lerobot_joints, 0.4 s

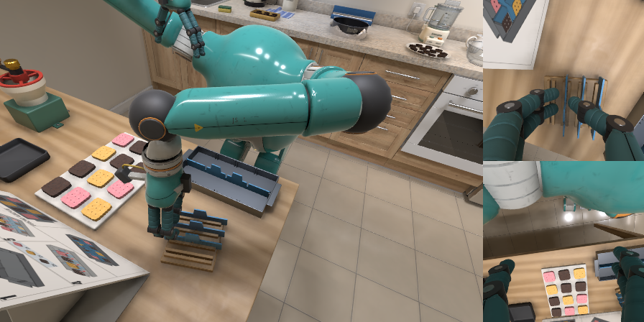R joints 155 78 -59 129 150 -104 9, 226 -157 264, 0 0 -100, 0 100 0, 126, tips 0 -75 146, 12 74 147, -12 74 147. L joints 136 54 -96 84 108 -84 77, 588 119 82, 9 5 -99, -93 -36 -10, 11, tips 0 15 145, 12 -14 146, -12 -14 146. Torso joints 365. Base. Camera 758 337 510, -65 -31 -69, -50 86 8
{"right_j1.pos": 155.5, "right_j2.pos": 78.2, "right_j3.pos": -59.3, "right_j4.pos": 128.9, "right_j5.pos": 150.3, "right_j6.pos": -103.9, "right_j7.pos": 8.8, "right_grip.pos": 100, "right_thumb_x.pos": 0.0, "right_thumb_y.pos": -74.9, "right_thumb_z.pos": 145.6, "right_index_x.pos": 11.5, "right_index_y.pos": 73.6, "right_index_z.pos": 146.7, "right_middle_x.pos": -11.5, "right_middle_y.pos": 73.6, "right_middle_z.pos": 146.7, "left_j1.pos": 136.3, "left_j2.pos": 54.0, "left_j3.pos": -96.1, "left_j4.pos": 83.5, "left_j5.pos": 107.5, "left_j6.pos": -83.8, "left_j7.pos": 76.9, "left_grip.pos": 9, "left_thumb_x.pos": 0.0, "left_thumb_y.pos": 14.7, "left_thumb_z.pos": 144.9, "left_index_x.pos": 11.5, "left_index_y.pos": -13.7, "left_index_z.pos": 146.1, "left_middle_x.pos": -11.5, "left_middle_y.pos": -14.1, "left_middle_z.pos": 146.3, "t1.pos": 364.7, "forward.pos": 0.0, "left.pos": 0.0, "turn_left.pos": 0.0}

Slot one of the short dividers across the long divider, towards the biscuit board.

{"right_j1.pos": 155.5, "right_j2.pos": 78.2, "right_j3.pos": -59.3, "right_j4.pos": 128.9, "right_j5.pos": 150.3, "right_j6.pos": -103.9, "right_j7.pos": 8.8, "right_grip.pos": 100, "right_thumb_x.pos": 0.0, "right_thumb_y.pos": -74.9, "right_thumb_z.pos": 145.6, "right_index_x.pos": 11.5, "right_index_y.pos": 73.6, "right_index_z.pos": 146.8, "right_middle_x.pos": -11.5, "right_middle_y.pos": 73.6, "right_middle_z.pos": 146.8, "left_j1.pos": 135.9, "left_j2.pos": 54.0, "left_j3.pos": -96.3, "left_j4.pos": 84.0, "left_j5.pos": 107.1, "left_j6.pos": -83.3, "left_j7.pos": 77.8, "left_grip.pos": 9, "left_thumb_x.pos": 0.0, "left_thumb_y.pos": 14.8, "left_thumb_z.pos": 144.9, "left_index_x.pos": 11.5, "left_index_y.pos": -13.2, "left_index_z.pos": 146.1, "left_middle_x.pos": -11.5, "left_middle_y.pos": -13.4, "left_middle_z.pos": 146.2, "t1.pos": 364.7, "forward.pos": 0.0, "left.pos": 0.0, "turn_left.pos": 0.0}
